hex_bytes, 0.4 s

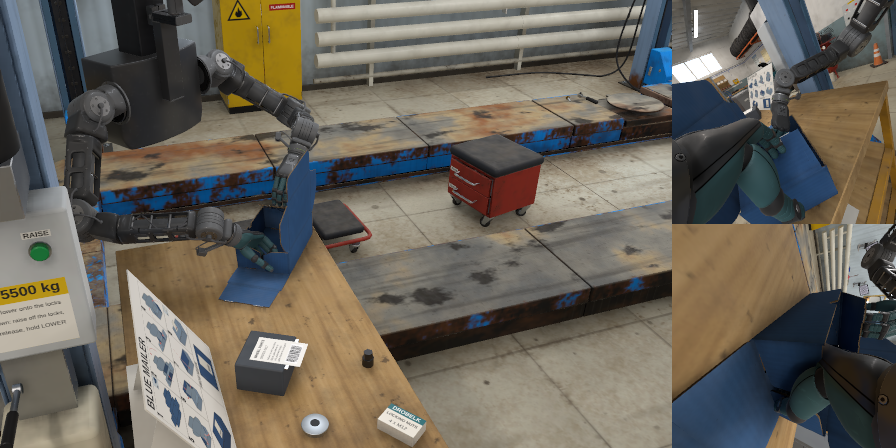R -178 1040 1532, 68 66 -31, 26 18 95, 0, tips 15 37 124, 20 49 125, 4 50 125, -12 47 120. L -163 948 1769, -17 97 -17, 22 20 95, 72, tips 15 -3 124, 21 -91 125, 4 -90 125, -13 -91 122. Base. Camera 1879, 0 51 86, 100 -1 0

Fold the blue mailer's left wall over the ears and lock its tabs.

800800800800800800FFF8008008008008008008008008008008008007AE7A48BC79675D84C4788018147FF7FF7FF7FE806809808800800800800800800
